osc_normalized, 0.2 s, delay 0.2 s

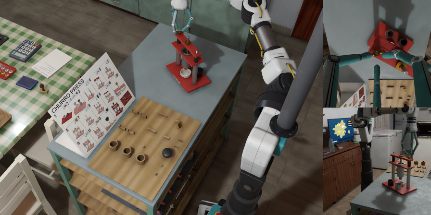R 625 -520 281, 0 0 -100, -87 49 0, 28, tips 0 -21 199, 17 10 199, -18 10 199. Base. Camera -22 767 1461, 31 -54 -78, -87 -50 0

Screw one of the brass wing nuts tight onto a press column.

[-0.018, -0.008, -0.049, 0.006, -0.001, 0.431, 0.68, 0.000, 0.000, 0.000, 0.000, 0.000, 0.000, 0.000, 0.000, 0.000, 0.000, 0.000, 0.000]
